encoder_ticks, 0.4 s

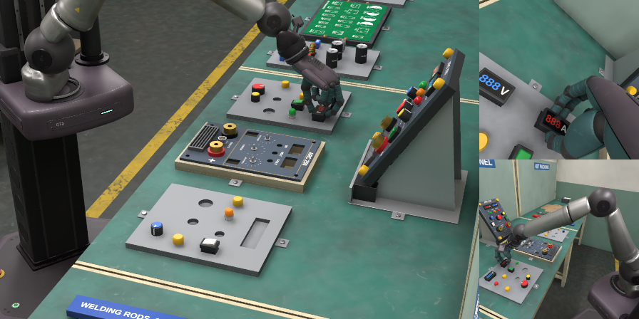R joints -48 38 0 81 -15 25 22, 495 468 33, 0 0 -100, 80 60 0, 25, tips 15 27 124, 23 67 125, 6 67 125, -10 40 61, -21 39 55. Torso joints 520. Base. Camera 1744 -600 870, -71 48 -51, 56 83 0
1505,2480,2046,2968,1881,2335,2296,25,15,27,124,23,67,125,6,67,125,-10,40,61,-21,39,55,520,0,0,2048

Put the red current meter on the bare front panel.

1593,2436,2096,2962,1914,2379,2208,10,16,36,122,23,62,124,6,62,124,-10,41,58,-21,40,52,520,0,0,2048
